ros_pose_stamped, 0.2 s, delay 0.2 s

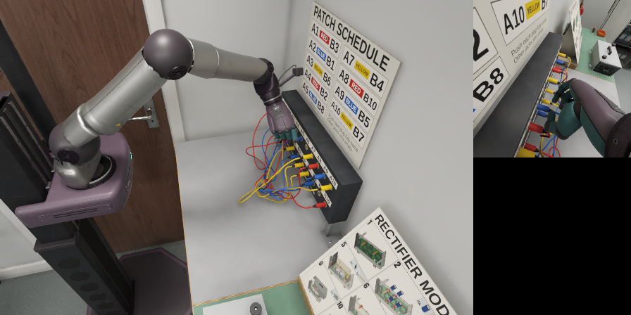R 682 49 224, 41 12 -90, -4 -99 -15, 10, tips 16 30 106, 18 64 108, 7 44 68, -10 40 60, -22 40 54. Base. Camera 346 -641 836, 15 71 -69, 98 -22 -1
pose: {position: {x: 0.6822, y: 0.0489, z: 0.2239}, orientation: {x: -0.975, y: 0.034, z: -0.207, w: 0.068}}
gripper: {position: 0.0095}
thumb: {thumb_x: 0.0155, thumb_y: 0.0297, thumb_z: 0.1058}
index: {index_x: 0.0175, index_y: 0.0644, index_z: 0.1079}
middle: {middle_x: 0.0066, middle_y: 0.0440, middle_z: 0.0678}
ring: {ring_x: -0.0102, ring_y: 0.0403, ring_z: 0.0596}
little: {little_x: -0.0219, little_y: 0.0405, little_z: 0.0536}
base: {forward: 0.0000, left: 0.0000, turn_left: 0.000}

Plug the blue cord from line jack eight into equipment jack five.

pose: {position: {x: 0.5876, y: 0.0487, z: 0.2396}, orientation: {x: -0.971, y: -0.164, z: -0.168, w: 0.054}}
gripper: {position: 0.0081}
thumb: {thumb_x: 0.0167, thumb_y: 0.0305, thumb_z: 0.1064}
index: {index_x: 0.0177, index_y: 0.0641, index_z: 0.1079}
middle: {middle_x: 0.0066, middle_y: 0.0436, middle_z: 0.0732}
ring: {ring_x: -0.0101, ring_y: 0.0406, ring_z: 0.0627}
little: {little_x: -0.0218, little_y: 0.0398, little_z: 0.0568}
base: {forward: 0.0001, left: 0.0001, turn_left: 0.000}
